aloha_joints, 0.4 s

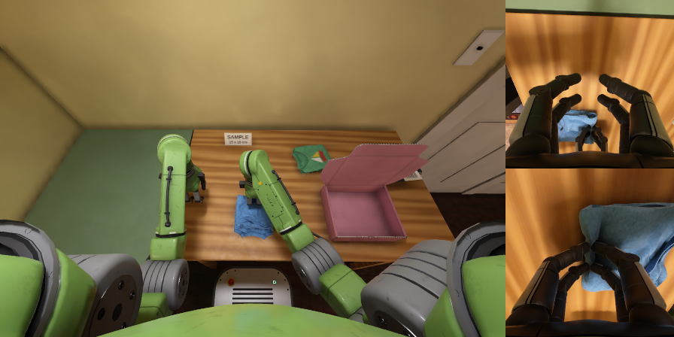R joints -30 -18 58 65 131 133 -19, 421 -5 31, 0 0 -100, -100 0 0, 0, tips 18 -6 147, 18 9 147, -18 7 146, -18 -8 147. L joints 1 -37 77 75 63 -152 -118, 410 206 106, 1 0 -100, 100 0 1, 25, tips 18 21 146, 18 -21 147, -18 -21 146, -18 21 147. Torso joints 717. Base. Head 0 57. Camera 102 1 750, 54 0 -84, 0 -100 0
[0.022, -0.650, 1.348, 1.302, 1.097, -2.644, -2.064, 0.20, 0.018, 0.021, 0.146, 0.018, -0.021, 0.147, -0.018, -0.021, 0.146, -0.018, 0.021, 0.147, -0.515, -0.311, 1.010, 1.138, 2.292, 2.313, -0.336, 0.00, 0.018, -0.006, 0.147, 0.018, 0.009, 0.147, -0.018, 0.007, 0.146, -0.018, -0.008, 0.147, 0.717, 0.000, 0.000, 0.000, 0.000, 0.998]

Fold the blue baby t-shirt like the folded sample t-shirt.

[0.022, -0.650, 1.346, 1.303, 1.096, -2.643, -2.065, 0.20, 0.018, 0.021, 0.147, 0.018, -0.021, 0.147, -0.018, -0.021, 0.147, -0.018, 0.021, 0.147, -0.532, -0.382, 1.129, 1.155, 2.205, 2.437, -0.407, 0.00, 0.018, 0.025, 0.127, 0.018, -0.032, 0.117, -0.018, -0.030, 0.119, -0.018, 0.033, 0.117, 0.717, 0.000, 0.000, 0.000, 0.002, 0.998]
